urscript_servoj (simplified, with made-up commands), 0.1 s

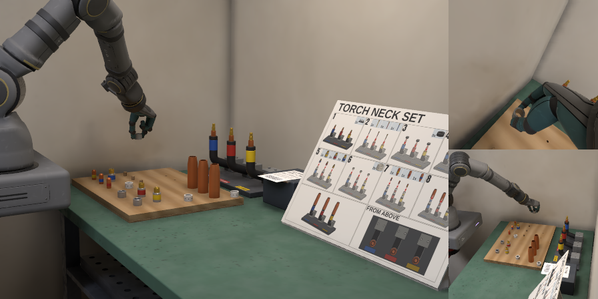R joints 21 38 54 115 77 -14 -69, 479 268 133, -8 41 -91, 99 17 -1, 9, tips 13 23 105, 13 52 106, 5 37 55. Torso joints 571. Base. Camera -169 -1265 396, 51 84 -18, 86 -52 1
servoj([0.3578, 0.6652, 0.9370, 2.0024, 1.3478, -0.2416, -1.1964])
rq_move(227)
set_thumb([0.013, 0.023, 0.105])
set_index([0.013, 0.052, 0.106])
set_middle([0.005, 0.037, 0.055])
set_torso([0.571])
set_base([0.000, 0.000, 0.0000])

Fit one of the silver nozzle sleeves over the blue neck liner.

servoj([0.4927, 0.7973, 1.0952, 1.8009, 1.8760, -0.3597, -1.8847])
rq_move(255)
set_thumb([0.013, 0.029, 0.103])
set_index([0.014, 0.045, 0.104])
set_base([0.000, 0.000, 0.0001])
